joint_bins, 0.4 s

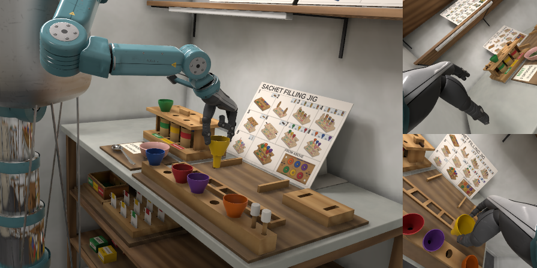R joints -55 5 68 115 62 -54 -16, 25 -586 197, 0 0 -100, 77 -64 0, 33, tips 15 13 124, 15 78 125, 6 45 63. L joints 17 32 -28 97 81 -41 -50, 465 101 231, 27 -44 -86, -45 73 -51, 96, tips 15 12 123, 21 -106 124, 4 -106 125. Torso joints 523. Base. Camera -1029 -821 495, 93 25 -26, 28 -96 7

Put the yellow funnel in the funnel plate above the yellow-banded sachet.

157 149 100 159 68 99 194 48 128 125 128 128 131 128 128 128 127 128 128 128 127 128 128 127 255 128 128 128 128 128 128 128 128 128 129 128 128 128
